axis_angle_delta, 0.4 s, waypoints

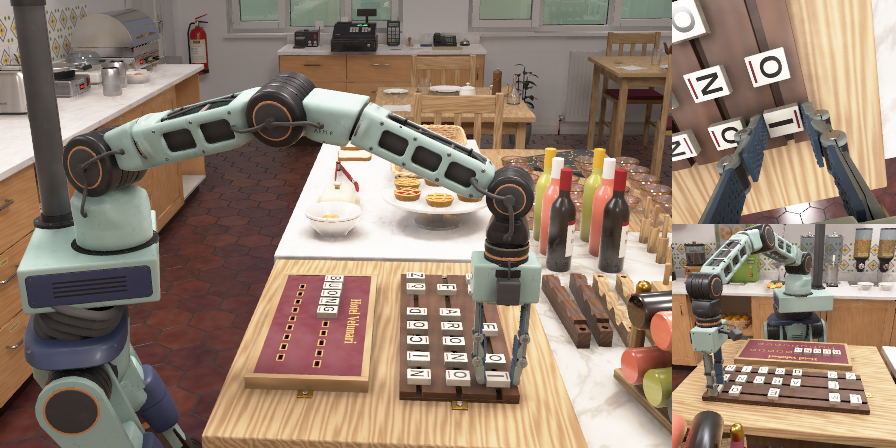R 598 -368 33, -1 0 -100, 95 -30 -1, 39. Base. Camera 131 -1329 629, 21 92 -33, 97 -22 -1

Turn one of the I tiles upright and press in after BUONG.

position: 0.0 0.0 -0.1; rotation: -0.46 -0.89 -0.03 0.1; gripper: 2.6
base: 0.0 0.0 0.0
